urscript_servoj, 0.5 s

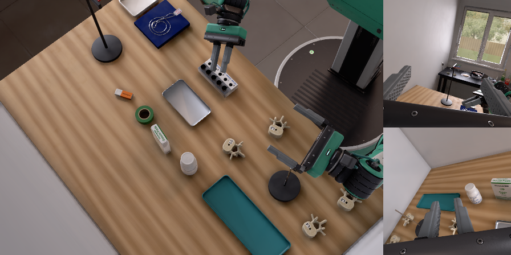R joints 40 39 -17 132 -137 76 45, 598 -200 293, 84 41 -35, 30 -89 -34, 22. L joints 65 11 -8 79 -77 72 -36, 702 93 489, 12 -98 18, -99 -12 3, 110. Torso joints 602. Camera 1147 270 1657, -25 -28 -93, -65 76 -6
servoj([0.6968, 0.6730, -0.2942, 2.2984, -2.3851, 1.3343, 0.7824]) # right
rq_move(203) # right
servoj([1.1323, 0.1991, -0.1343, 1.3848, -1.3378, 1.2636, -0.6348]) # left
rq_move(0) # left
set_torso([0.602])

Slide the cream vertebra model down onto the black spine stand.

servoj([0.9447, 0.4420, -0.5965, 2.1697, -2.7233, 1.7219, 1.1508]) # right
servoj([1.1872, 0.1771, -0.1278, 1.3625, -1.3313, 1.2154, -0.6045]) # left
